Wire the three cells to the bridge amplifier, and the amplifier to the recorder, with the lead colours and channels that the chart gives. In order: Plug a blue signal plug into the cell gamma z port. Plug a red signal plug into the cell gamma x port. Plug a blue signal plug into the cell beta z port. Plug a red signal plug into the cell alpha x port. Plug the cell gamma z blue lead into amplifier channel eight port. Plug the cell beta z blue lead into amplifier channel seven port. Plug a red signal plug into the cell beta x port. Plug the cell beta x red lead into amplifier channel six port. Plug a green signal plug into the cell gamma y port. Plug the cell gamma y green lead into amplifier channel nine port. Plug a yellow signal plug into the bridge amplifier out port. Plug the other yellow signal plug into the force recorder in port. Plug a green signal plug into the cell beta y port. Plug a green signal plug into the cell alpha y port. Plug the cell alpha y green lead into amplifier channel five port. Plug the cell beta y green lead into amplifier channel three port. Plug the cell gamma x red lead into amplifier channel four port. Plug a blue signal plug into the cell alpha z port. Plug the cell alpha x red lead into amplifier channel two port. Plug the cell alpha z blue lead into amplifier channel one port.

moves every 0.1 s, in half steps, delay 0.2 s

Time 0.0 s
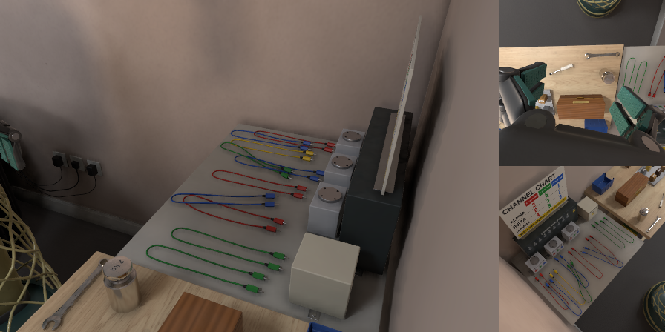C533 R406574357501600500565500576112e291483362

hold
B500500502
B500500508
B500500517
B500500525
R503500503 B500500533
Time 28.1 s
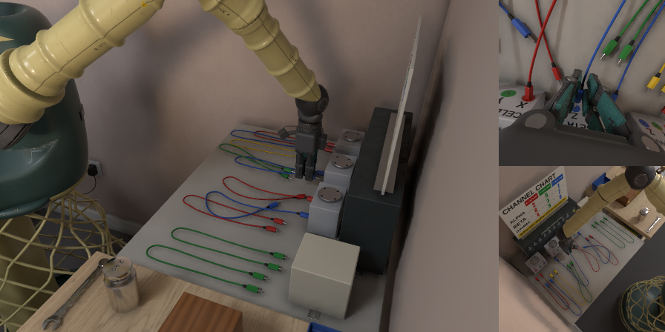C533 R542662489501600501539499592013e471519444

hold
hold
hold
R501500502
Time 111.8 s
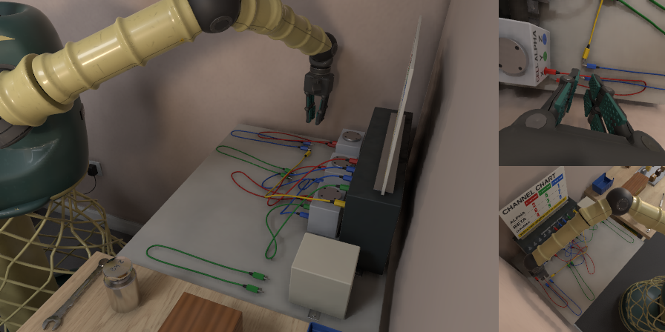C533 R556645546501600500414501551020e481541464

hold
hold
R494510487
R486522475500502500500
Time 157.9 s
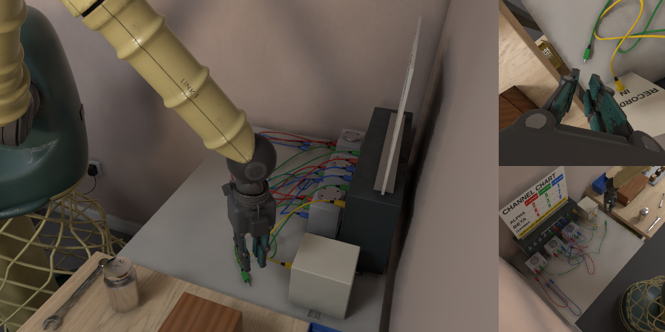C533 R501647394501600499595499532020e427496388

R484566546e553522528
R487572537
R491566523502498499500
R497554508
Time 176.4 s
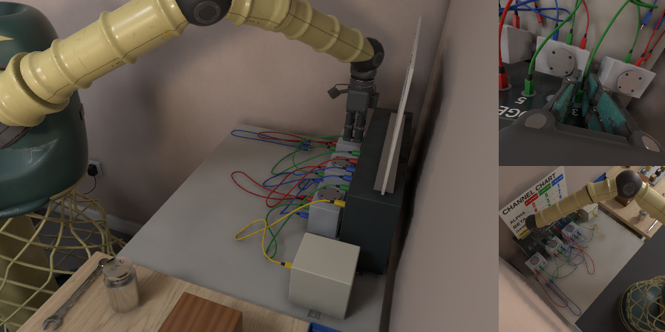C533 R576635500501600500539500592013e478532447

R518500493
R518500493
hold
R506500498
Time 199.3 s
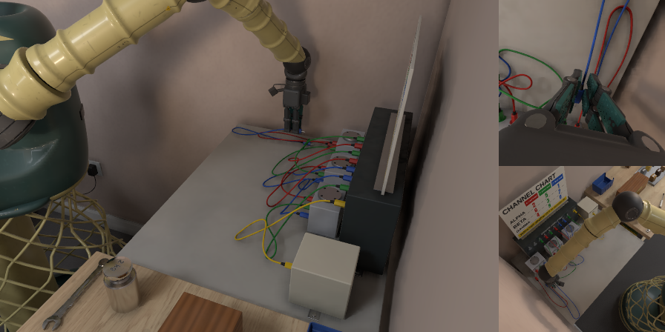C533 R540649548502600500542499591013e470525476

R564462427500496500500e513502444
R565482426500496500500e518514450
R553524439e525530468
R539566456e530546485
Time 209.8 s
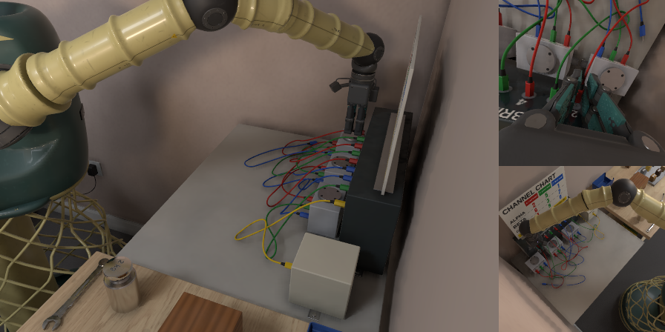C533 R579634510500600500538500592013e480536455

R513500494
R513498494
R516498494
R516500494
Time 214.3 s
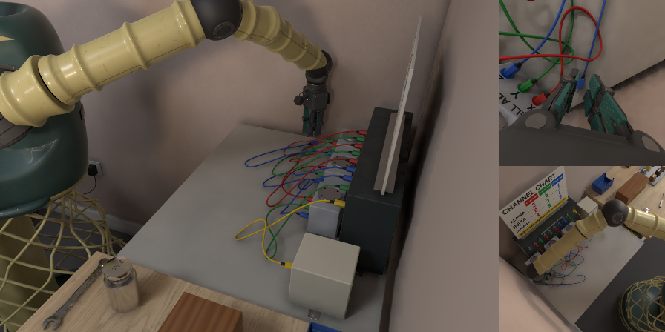C533 R555661553501600500469501595020e482546475

R500528500
R499520498
R499512498
R500504500
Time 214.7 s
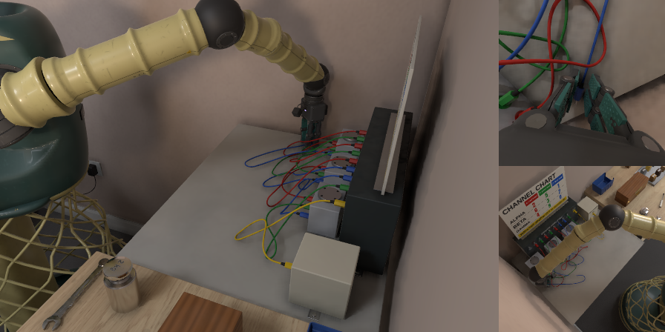C533 R555670553501600500469501595020e483552477

hold
R500500500500500500480
hold
hold
R500498500
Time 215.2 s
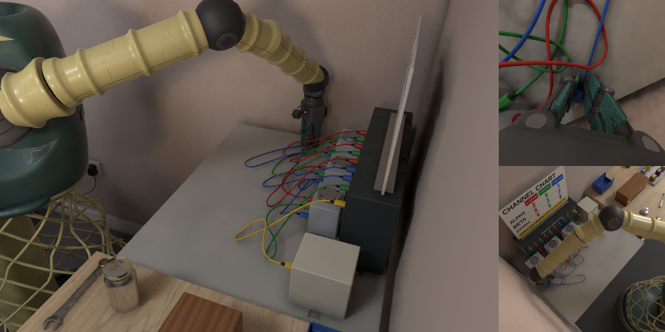C533 R555671553501600500469501595019e483553478

hold
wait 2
R500480500
R502460496
R507434486
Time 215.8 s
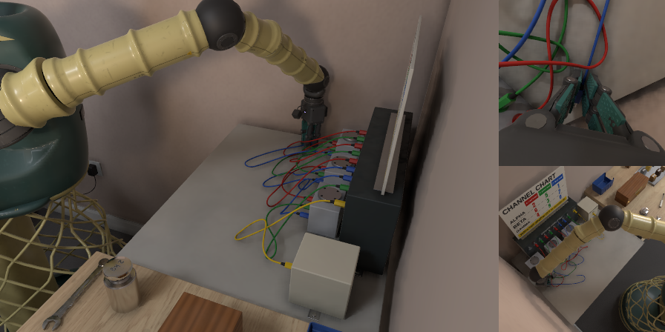C533 R555670553501600500469501595013e483552477

R510426475501504502500e494462468
R512434471501518502500e492464470
R514456470500530500500e493472482
R518464466498536501500e493476485
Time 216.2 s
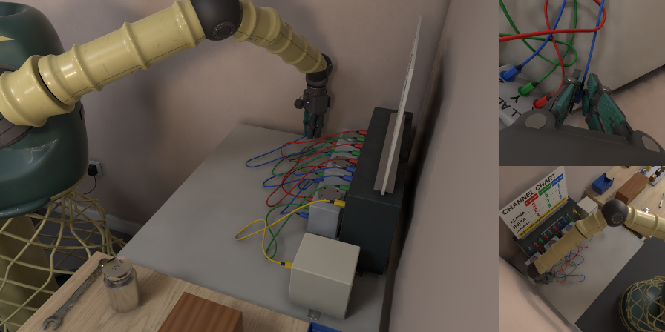C533 R557657550501600500471500596013e481544472

R520462459498536501500e493474480
R524458451500536500500
R524458448500536500500
R525458449500536500500
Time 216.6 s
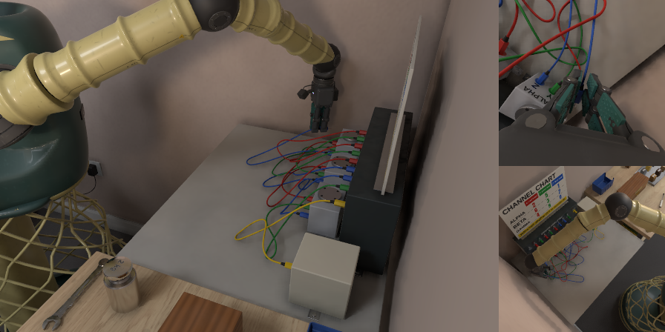C533 R560648542501600500497500600013e480538468

R523460454498536501500
R523468459497538500500
R525474465499534498500
R541478462500522500500e505508485
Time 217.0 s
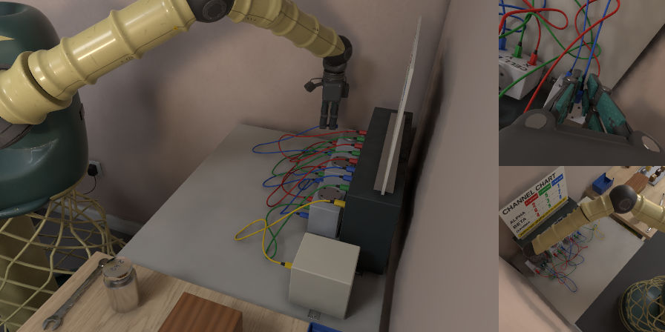C533 R565641532501600500521500598013e478534464

R557476456500512500500e514524480
R554486462
R540496476
R520498493
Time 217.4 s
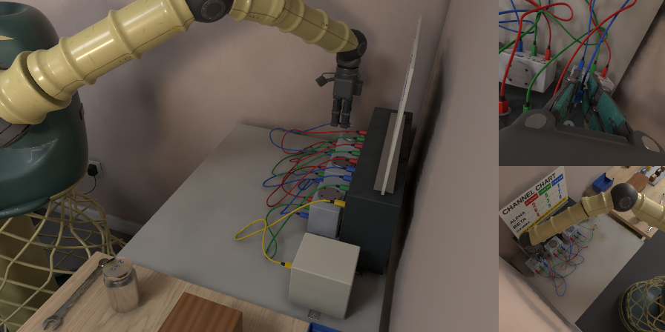C533 R575635522501600500539500592013e480537461

hold
hold
hold
hold
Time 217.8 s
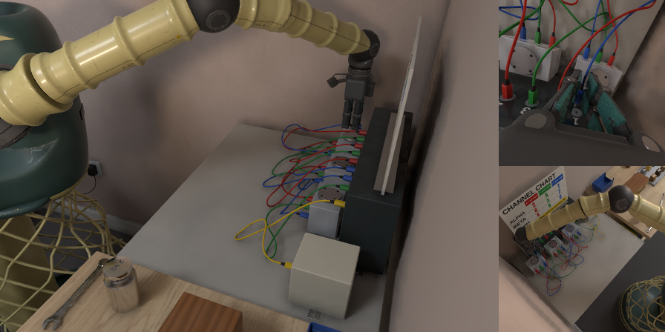C533 R579635520501600500538500592013e481539462

hold
hold
R501498502
R507500502
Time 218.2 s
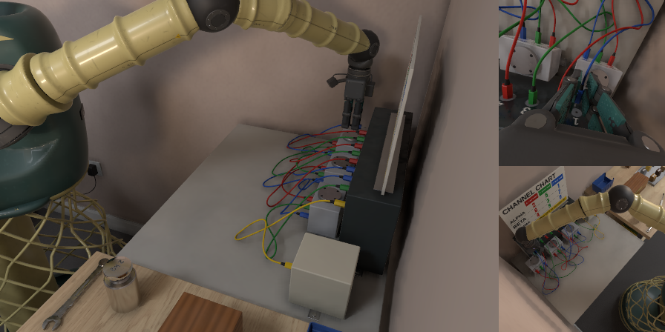C533 R579635520501600500538500592013e481539462

R511500504
R511500504
R510498502
R509500498
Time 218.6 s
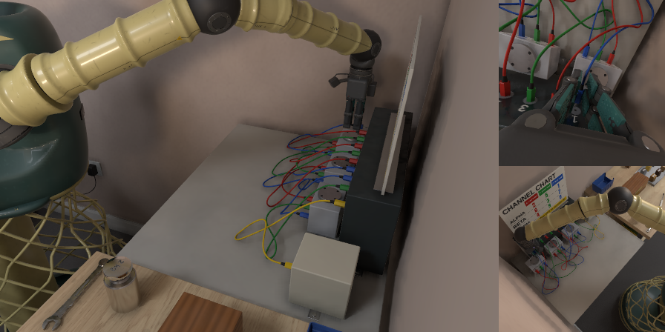C533 R581635521501600500538500592013e481541463

R510500497
R510500497
R510498497
R512498495
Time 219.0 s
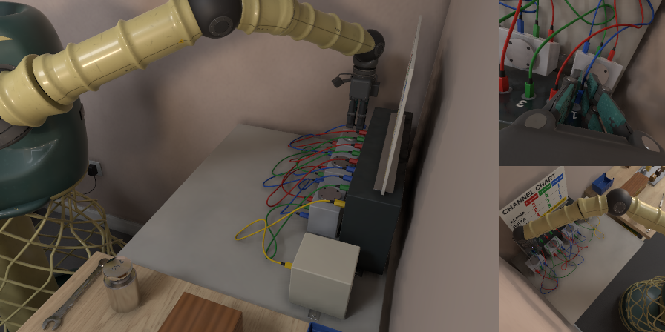C533 R583635520501600500538500592013e482542464

R513498494
R513498494
R515500495
R516500494500500497500
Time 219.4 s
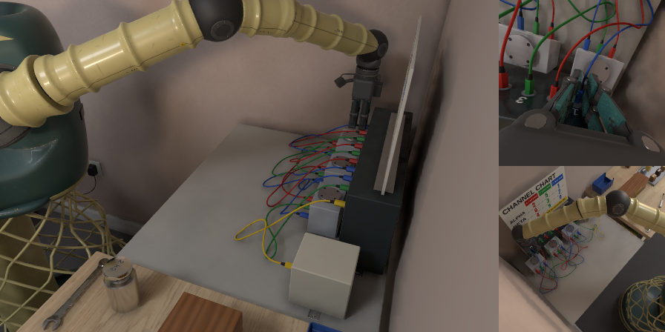C533 R584635520500600500538500592013e483545464

R516500494
hold
R506500498
R502500499
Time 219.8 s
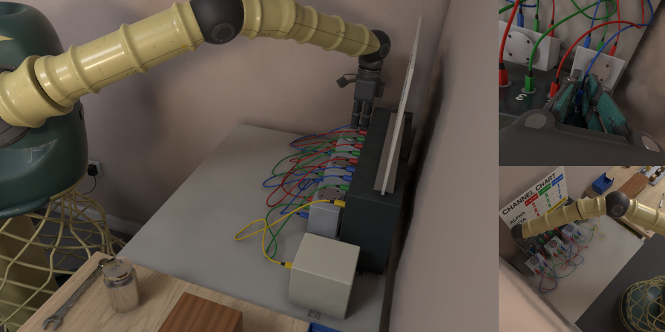C533 R585635519500600500538500592013e483546464

R498500501
hold
R497498500
hold
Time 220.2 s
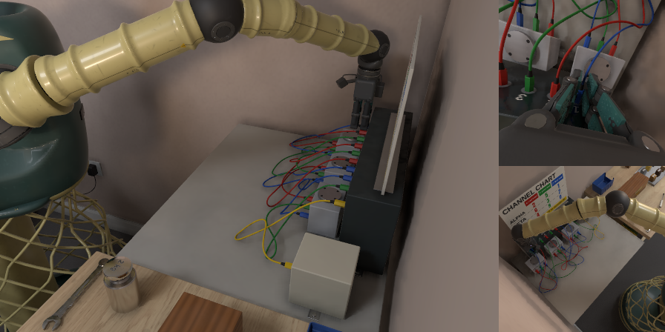C533 R585635519501600500538499592013e483545464

R497498500
R497498500500500500510
R498498501500500500507
hold
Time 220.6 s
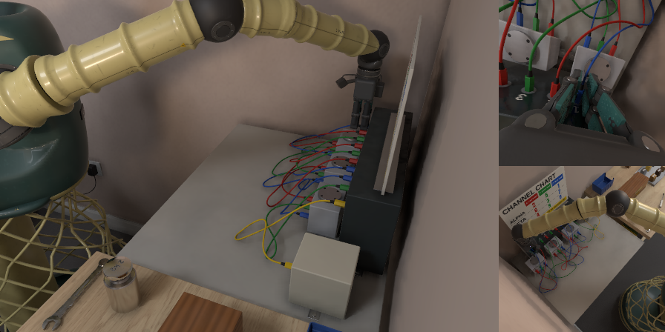C533 R585635519501600500538499592013e483544464

hold
R500498500
R497484500
R497466500
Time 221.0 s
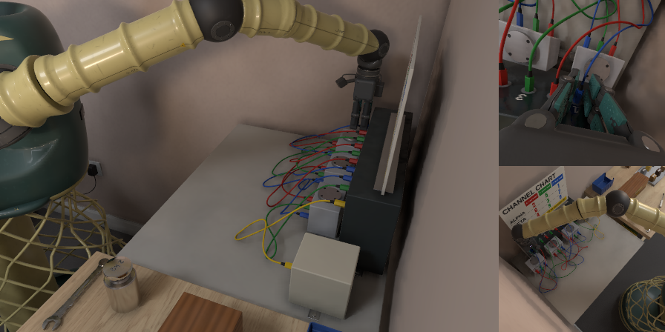C533 R585634519501600500538499592020e483544464

R498440501
R498420501
R493408501e485464495
R483410502500500500523e481458490
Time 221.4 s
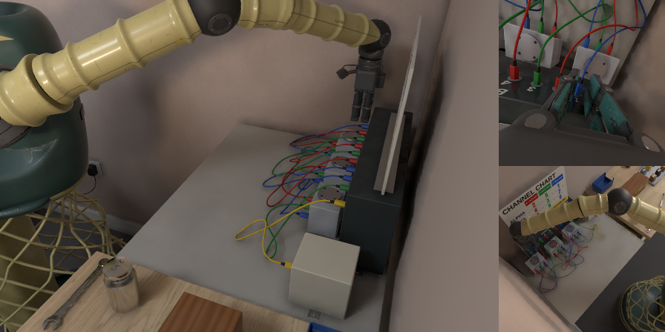C533 R585625519502600500538499592020e481541464

R454428502e469436479
R425452504498500501540e459420467
R406468504498500501528
R402474505500500500527
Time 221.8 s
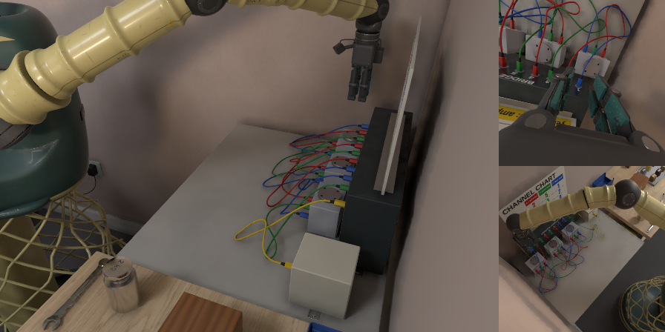C533 R578609520502600500538499592049e476530461

R402480505
R403480504500500503529
R409482504500500503500e455446472
R417484505500500503515e459454474
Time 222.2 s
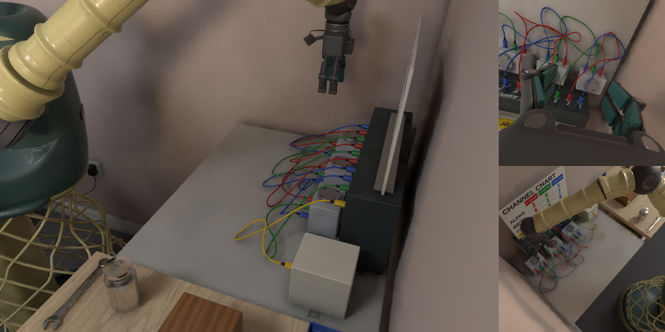C533 R557604521502600500538499592089e465512454

R437488504e469466482
R459492504e480478488
R481496503
hold
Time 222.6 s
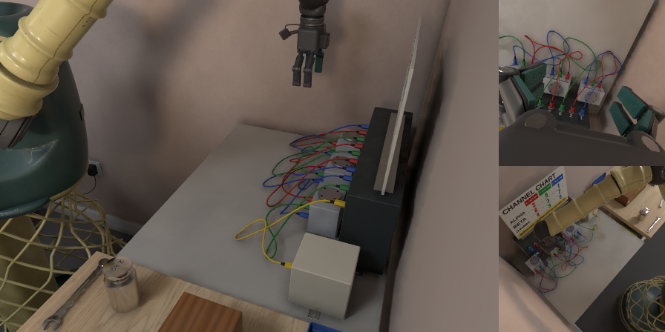C533 R541600522502600500538499592112e455501449

R500500500500500500500
hold
hold
hold
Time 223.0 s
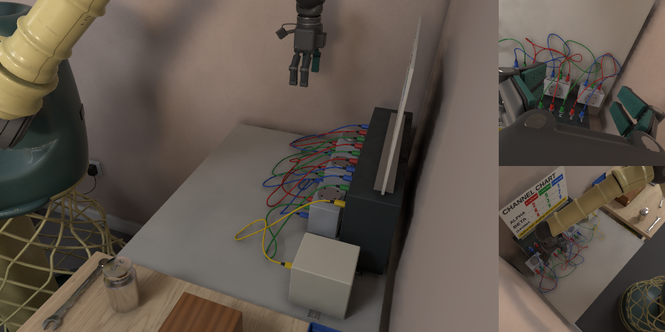C533 R541601522501600500538500592112e455500449

hold
hold
hold
hold
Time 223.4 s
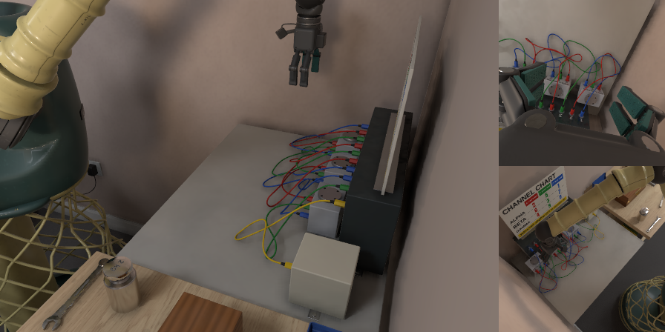C533 R540601522501600500538500592112e455500449

hold
hold
hold
hold
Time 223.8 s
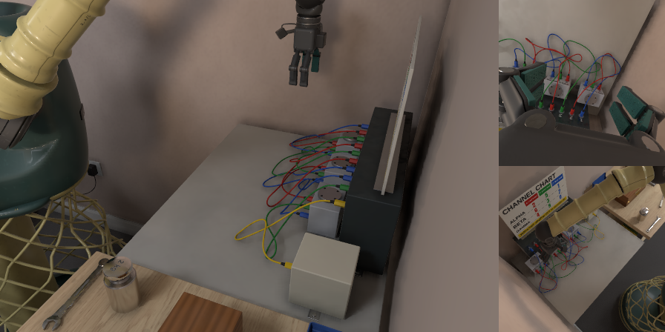C533 R540601522501600500538500592112e455500449

done
